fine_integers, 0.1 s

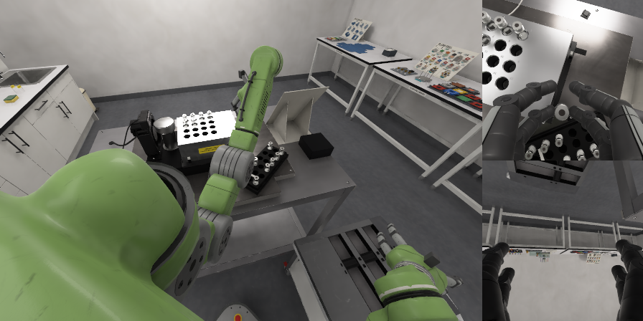R 500 -169 1177, 79 -22 -57, 27 96 0, 126, tips 18 -74 147, 18 74 147, -18 74 147, -18 -74 147. L 595 496 1278, 14 48 -87, 96 -29 0, 14, tips 18 15 147, 18 -15 146, -18 -17 147, -18 16 147. Base. Head 42 46. Camera 93 55 1683, 52 46 -72, 67 -74 0
49984,-16922,117747,3046,21659,-1554,12610,1842,-7394,14663,1842,7377,14668,-1842,7375,14669,-1842,-7377,14668,59492,49637,127760,-22258,-16488,-5910,1374,1842,1480,14662,1842,-1495,14644,-1842,-1675,14730,-1842,1595,14716,0,0,0,7322,8029

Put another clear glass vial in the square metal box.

49990,-16915,117750,3047,21672,-1571,12610,1842,-7381,14669,1842,7362,14675,-1842,7362,14675,-1842,-7362,14675,56275,54939,128829,-20650,-18094,-5489,1419,1842,1498,14670,1842,-1525,14654,-1842,-1177,14530,-1842,1181,14574,12,-2,1,7319,8028
